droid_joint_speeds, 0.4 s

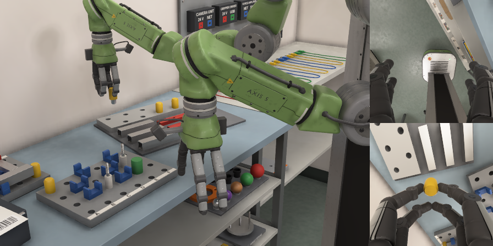R joints 37 16 49 52 108 161 -29, 481 -503 163, 0 0 -100, -18 98 0, 20, tips 18 -18 147, 18 17 147, -18 7 143, -18 -6 143. L joints -17 -50 94 72 111 158 -142, 373 109 154, 0 0 -100, 0 -100 0, 126, tips 18 74 147, 18 -74 147, -18 -74 147, -18 74 147. Torso joints 770. Base. Camera 603 868 606, -24 -90 -38, -96 26 -2

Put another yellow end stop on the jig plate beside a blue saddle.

[-0.50, 0.00, 0.12, -0.11, -0.03, 0.05, -0.10, 0.96, 0.000, -0.008, 0.003, 0.000, 0.010, 0.006, 0.000, 0.011, 0.006, 0.000, -0.010, 0.004, 0.00, 0.00, 0.00, 0.00, 0.00, 0.00, 0.00, 0.00, 0.000, 0.000, 0.000, 0.000, 0.000, 0.000, 0.000, 0.000, 0.000, 0.000, 0.000, 0.000, 0.000, 0.000, 0.000, 0.000]
